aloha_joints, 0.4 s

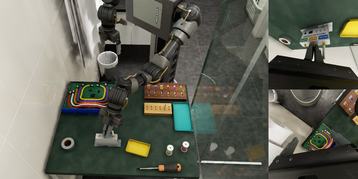R joints 142 -8 -129 101 -35 43 -158, 456 12 236, 0 0 -100, 0 100 0, 110. L joints 57 1 -2 59 26 -85 -18, 797 305 89, 51 7 -85, -13 99 0, 8. Torso joints 656. Camera 1111 763 1077, -47 -42 -77, -66 75 0
[0.996, 0.011, -0.033, 1.030, 0.450, -1.476, -0.308, 0.07, 2.474, -0.132, -2.248, 1.761, -0.603, 0.742, -2.759, 1.00, 0.656]

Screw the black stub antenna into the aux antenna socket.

[0.998, 0.011, -0.052, 1.023, 0.467, -1.469, -0.289, 0.21, 2.473, -0.132, -2.249, 1.761, -0.602, 0.742, -2.760, 1.00, 0.656]
